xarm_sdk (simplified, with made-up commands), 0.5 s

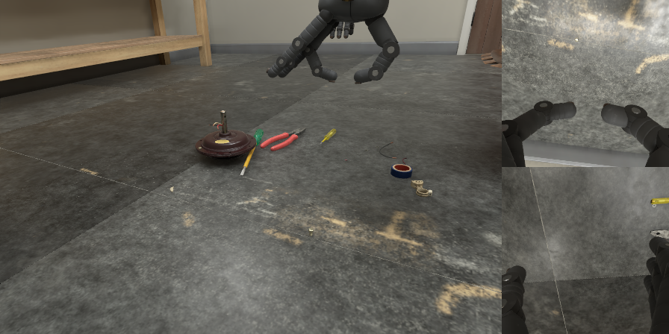R 619 -237 300, 0 0 -100, 0 100 0, 126, tips 0 -75 145, 23 74 147, 0 74 147, -23 74 147. L 419 496 276, 1 21 -98, -100 -8 -3, 23, tips 0 25 129, 23 -103 129, 0 -16 130, -23 -101 130. Camera 289 977 374, 47 -77 -43, -86 -50 -6
right.set_servo_cartesian([618.5, -236.7, 300.1, -180.0, 0.1, 180.0])
right.set_gripper_position(850)
right.move_thumb(0.0, -75.3, 145.1)
right.move_index(23.0, 73.6, 146.7)
right.move_middle(0.0, 73.6, 146.7)
right.move_ring(-23.0, 73.6, 146.7)
left.set_servo_cartesian([419.1, 496.2, 275.7, -178.2, 11.9, -85.1])
left.set_gripper_position(157)
left.move_thumb(0.0, 24.6, 128.9)
left.move_index(23.0, -102.9, 129.0)
left.move_middle(0.0, -16.4, 130.5)
left.move_ring(-23.0, -101.4, 130.3)

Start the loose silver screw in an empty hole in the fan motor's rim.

right.set_servo_cartesian([618.8, -236.7, 275.5, -180.0, 0.1, 180.0])
left.set_servo_cartesian([419.4, 496.3, 251.1, -178.1, 11.9, -85.0])
left.set_gripper_position(70)
left.move_thumb(0.0, 17.3, 127.3)
left.move_index(23.0, -99.9, 131.0)
left.move_middle(0.0, -8.4, 127.5)
left.move_ring(-23.0, -100.4, 131.3)
